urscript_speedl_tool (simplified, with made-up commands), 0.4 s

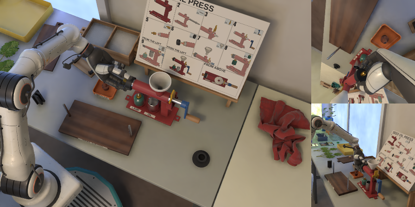R -118 1152 695, 91 1 -42, 2 100 5, 45, tips 21 32 176, 33 98 178, 9 98 178, -14 57 86, -30 57 78. Base. Camera 1307, 0 89 46, 100 0 0

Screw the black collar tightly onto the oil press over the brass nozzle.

speedl(in_tool([0.000, -0.001, 0.002, -0.01, 0.00, 0.09]), a=5)
rq_move(199)
set_thumb([0.000, 0.000, 0.000])
set_index([0.000, 0.000, 0.000])
set_middle([0.000, 0.000, 0.000])
set_ring([0.000, 0.002, -0.009])
set_little([-0.001, 0.003, -0.008])
set_base([0.000, 0.000, 0.000])
